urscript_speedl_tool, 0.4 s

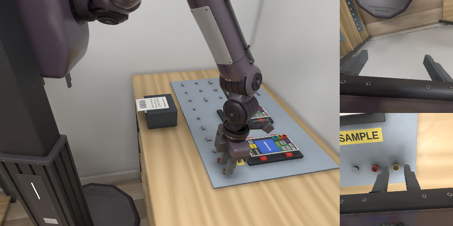R 180 547 478, 0 100 0, 20 0 -98, 29. L -481 537 916, 0 100 0, -100 0 9, 110. Base. Camera 588, 1 60 80, 100 -2 0

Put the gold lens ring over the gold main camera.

speedl(in_tool([0.001, -0.002, 0.007, 0.00, 0.00, 0.00]), a=5) # right
rq_move(187) # right
speedl(in_tool([0.000, 0.000, 0.000, 0.00, 0.00, 0.00]), a=5) # left
rq_move(0) # left
set_base([0.000, 0.000, 0.000])
